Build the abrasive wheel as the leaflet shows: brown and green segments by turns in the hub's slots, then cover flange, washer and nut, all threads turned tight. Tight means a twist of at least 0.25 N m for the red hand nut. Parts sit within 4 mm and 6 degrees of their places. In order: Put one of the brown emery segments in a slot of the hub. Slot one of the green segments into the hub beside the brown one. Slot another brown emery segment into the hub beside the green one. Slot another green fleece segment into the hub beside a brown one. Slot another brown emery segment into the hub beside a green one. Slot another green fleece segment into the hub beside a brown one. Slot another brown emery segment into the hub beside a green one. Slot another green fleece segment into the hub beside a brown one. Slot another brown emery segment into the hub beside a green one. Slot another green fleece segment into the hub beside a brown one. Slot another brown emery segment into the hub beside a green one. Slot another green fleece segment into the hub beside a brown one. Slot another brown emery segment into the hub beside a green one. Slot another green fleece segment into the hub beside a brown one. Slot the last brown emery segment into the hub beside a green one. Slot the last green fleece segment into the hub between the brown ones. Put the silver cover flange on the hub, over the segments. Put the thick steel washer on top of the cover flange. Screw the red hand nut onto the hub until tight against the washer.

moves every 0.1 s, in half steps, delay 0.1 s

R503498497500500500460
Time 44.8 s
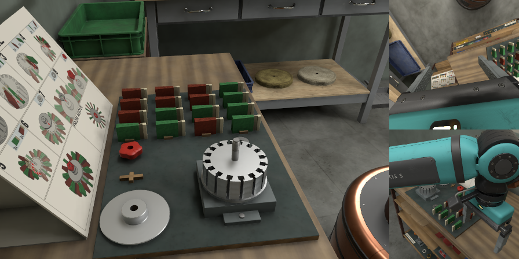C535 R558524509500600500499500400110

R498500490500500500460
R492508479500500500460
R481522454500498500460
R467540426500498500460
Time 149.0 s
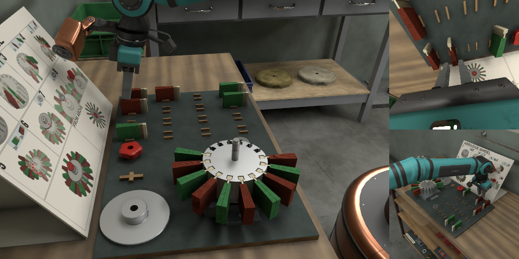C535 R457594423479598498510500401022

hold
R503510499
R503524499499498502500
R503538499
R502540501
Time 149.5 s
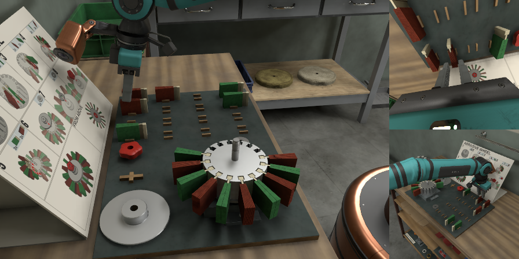C535 R457598423479598498511500401022

R502532501500500500500
R502520501
hold
hold
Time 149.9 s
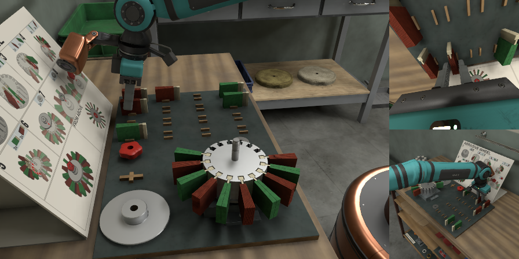C535 R457602423479598498511500401022

hold
hold
R503498499500500500478
hold
hold
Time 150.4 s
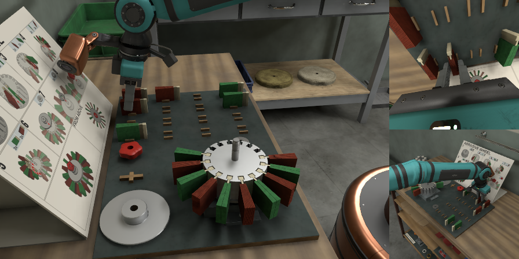C535 R457602423479598498511500401014

hold
R502486501
R502468501
R503440499
R503410497
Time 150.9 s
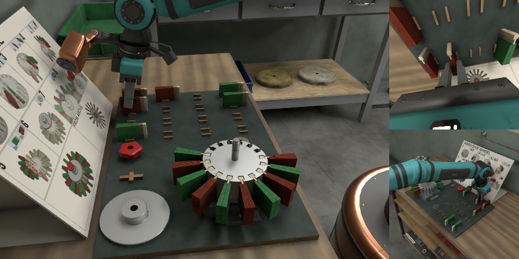C535 R457600423479598498511500401013

R511398485500506500500
R525402469500514500500
R544426445499524497500
R565454419499534497500
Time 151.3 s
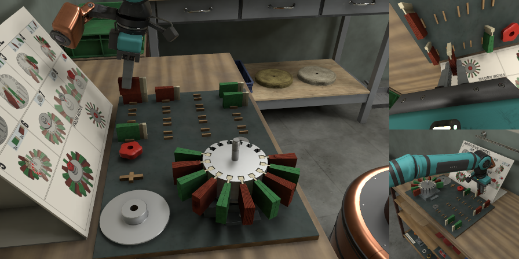C535 R459586420479598499507500400013

R579476402499542497500
R588492391501546498500
R591496385501548498500
R594498384501548498500
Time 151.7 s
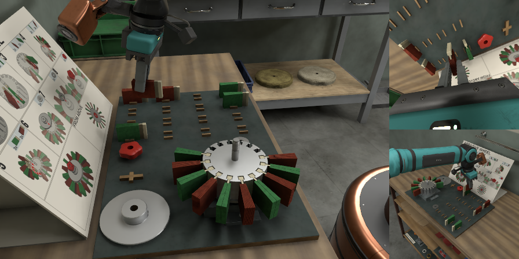C535 R473582403481598504480500402013

R594498384500548500500
R594498384500548500500
R589498389499548502500
R585500393500546500500
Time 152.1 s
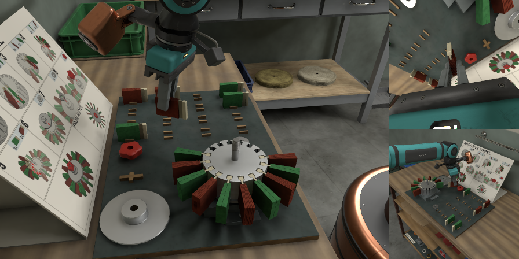C535 R485582386482598508458500409013

R573500410500540500500
R556502433500530500500
R537500457500518500500
R521498479500510500500
